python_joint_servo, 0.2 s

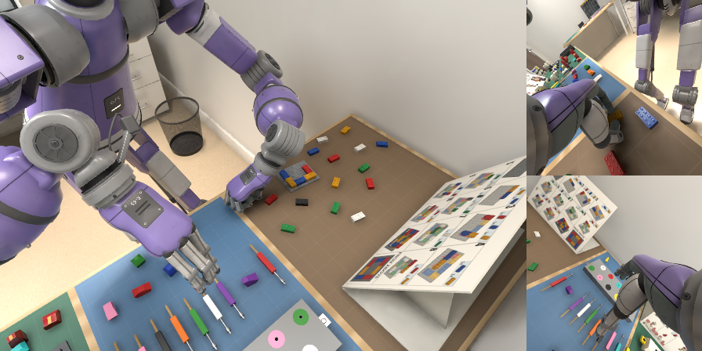R joints 69 62 -34 143 -129 97 -119, 419 -206 225, 0 0 -100, 100 0 0, 96, tips 15 -12 123, 21 106 124, 4 106 125, -13 107 122. L joints 58 33 -53 104 78 -84 -72, 346 48 -2, 0 0 -100, 56 83 0, 6, tips 17 -30 107, 18 -59 108, 7 -43 74, -10 -40 66. Torso joints 405. Base. Camera 658 -331 655, -37 55 -75, 85 52 -4
right.servo_j([1.207, 1.084, -0.592, 2.502, -2.256, 1.685, -2.086])
right.gripper.move(0.096)
right.move_thumb(0.015, -0.012, 0.123)
right.move_index(0.021, 0.106, 0.124)
right.move_middle(0.004, 0.106, 0.125)
right.move_ring(-0.013, 0.107, 0.122)
left.servo_j([1.015, 0.571, -0.932, 1.813, 1.359, -1.461, -1.258])
left.gripper.move(0.006)
left.move_thumb(0.017, -0.030, 0.107)
left.move_index(0.018, -0.059, 0.108)
left.move_middle(0.007, -0.043, 0.074)
left.move_ring(-0.010, -0.040, 0.066)
torso.move(0.405)
base.move(0.000, 0.000, 0.000)

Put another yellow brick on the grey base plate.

left.servo_j([1.023, 0.577, -0.924, 1.838, 1.368, -1.474, -1.232])
left.gripper.move(0.000)
left.move_thumb(0.018, -0.038, 0.104)
left.move_index(0.019, -0.053, 0.105)
left.move_middle(0.007, -0.043, 0.071)
left.move_ring(-0.010, -0.040, 0.063)
